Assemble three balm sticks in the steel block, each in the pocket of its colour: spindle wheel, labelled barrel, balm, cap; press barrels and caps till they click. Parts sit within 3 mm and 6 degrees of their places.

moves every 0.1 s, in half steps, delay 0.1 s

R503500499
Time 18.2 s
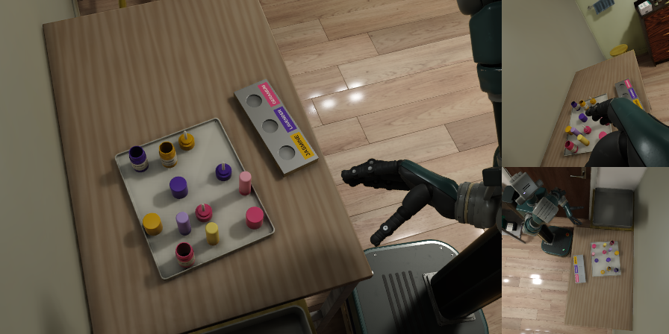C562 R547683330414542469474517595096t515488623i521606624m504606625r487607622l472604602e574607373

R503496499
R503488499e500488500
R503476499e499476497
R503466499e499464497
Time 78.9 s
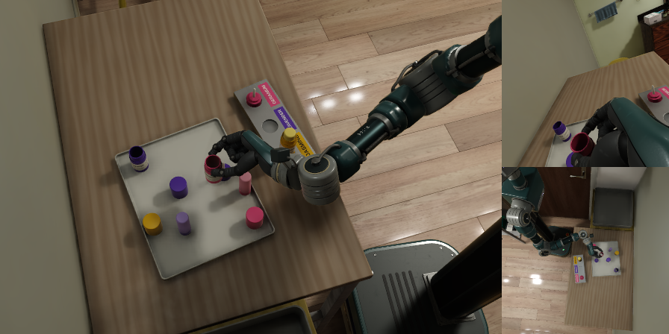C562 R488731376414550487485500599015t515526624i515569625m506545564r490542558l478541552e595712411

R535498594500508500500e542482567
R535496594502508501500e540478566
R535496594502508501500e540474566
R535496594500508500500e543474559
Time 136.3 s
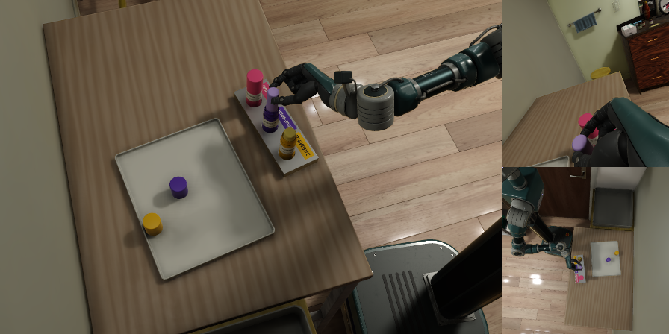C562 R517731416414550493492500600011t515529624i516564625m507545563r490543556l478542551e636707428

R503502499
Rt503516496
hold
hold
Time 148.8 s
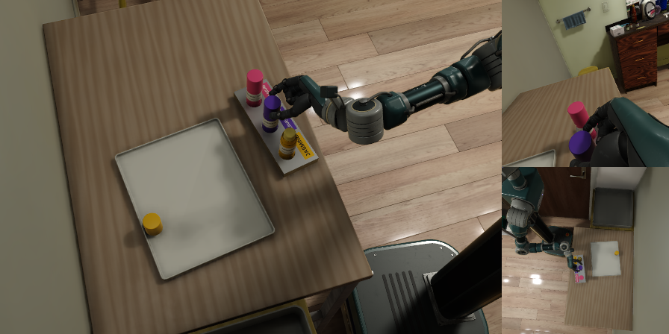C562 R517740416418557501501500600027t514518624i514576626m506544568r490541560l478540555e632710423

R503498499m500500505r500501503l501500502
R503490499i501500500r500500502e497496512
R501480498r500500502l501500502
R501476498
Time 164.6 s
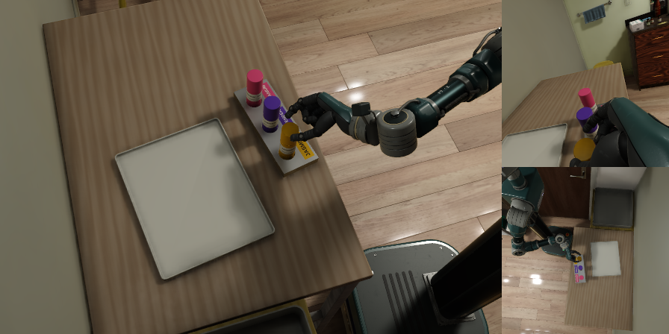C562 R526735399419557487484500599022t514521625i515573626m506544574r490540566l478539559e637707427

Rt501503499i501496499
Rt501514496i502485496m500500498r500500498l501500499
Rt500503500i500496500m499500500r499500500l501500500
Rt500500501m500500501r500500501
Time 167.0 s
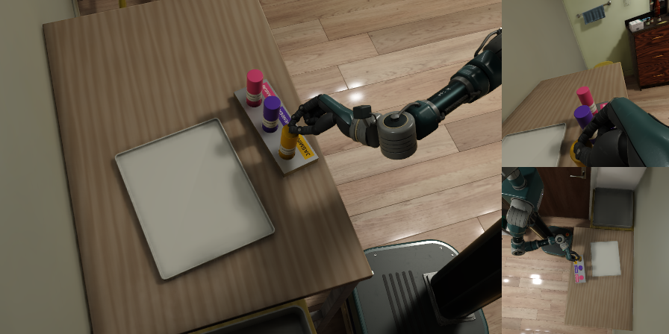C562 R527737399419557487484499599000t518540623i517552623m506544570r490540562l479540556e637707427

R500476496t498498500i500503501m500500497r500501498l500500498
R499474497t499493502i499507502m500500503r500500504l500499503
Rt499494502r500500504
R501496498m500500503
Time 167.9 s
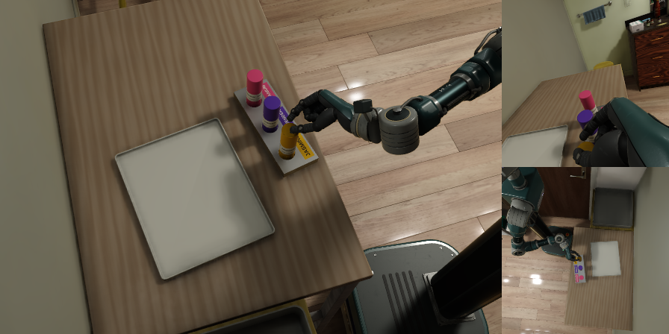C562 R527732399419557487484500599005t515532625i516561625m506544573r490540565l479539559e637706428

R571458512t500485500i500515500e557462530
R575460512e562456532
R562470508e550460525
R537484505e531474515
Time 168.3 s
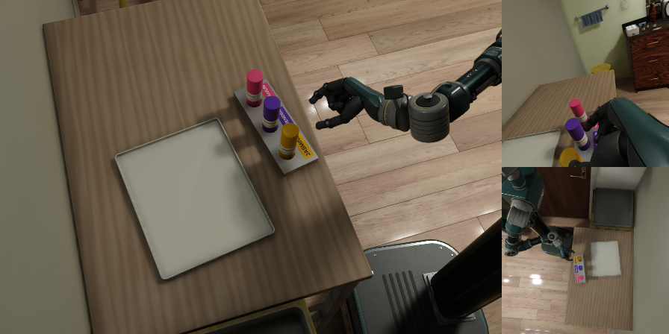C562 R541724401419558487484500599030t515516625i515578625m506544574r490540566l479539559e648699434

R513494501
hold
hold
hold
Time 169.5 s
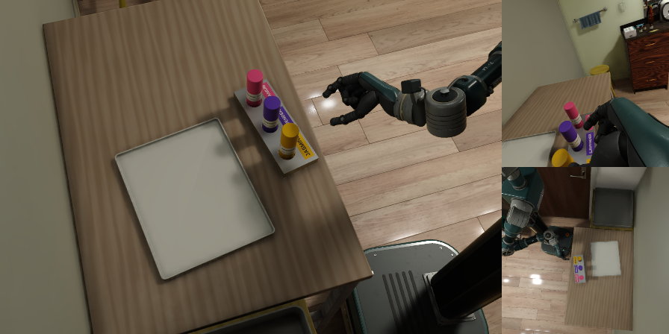C562 R545722402419557487484500599033t515514625i515580625m506544574r490540566l479539559e652696435

done
